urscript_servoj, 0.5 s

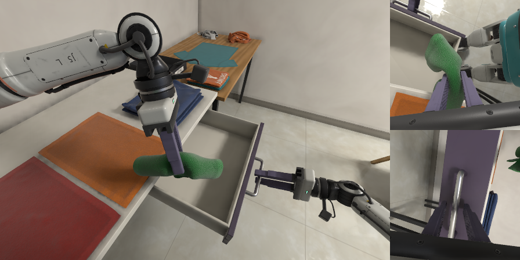R joints 1 50 -20 78 -47 59 -15, 440 -243 729, 37 88 -30, 13 27 95, 40. L joints 92 27 -79 103 -68 95 170, 353 39 963, -28 -17 -94, -96 0 28, 28. Torso joints 313. Base. Head 0 46. Camera 151 0 1284, 70 0 -72, 0 -100 0
servoj([0.0139, 0.8681, -0.3545, 1.3679, -0.8198, 1.0315, -0.2559]) # right
rq_move(176) # right
servoj([1.5992, 0.4714, -1.3841, 1.7898, -1.1834, 1.6495, 2.9696]) # left
rq_move(199) # left
set_torso([0.313])
set_base([0.000, 0.000, 0.0000])
set_head([0.0014, 0.7988])

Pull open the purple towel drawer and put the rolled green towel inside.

servoj([0.0089, 0.8717, -0.3494, 1.3645, -0.8147, 1.0381, -0.2613]) # right
servoj([1.5992, 0.4638, -1.3843, 1.7793, -1.1833, 1.6561, 2.9513]) # left
rq_move(200) # left
set_base([0.000, 0.000, -0.0001])
set_head([0.0014, 0.7976])
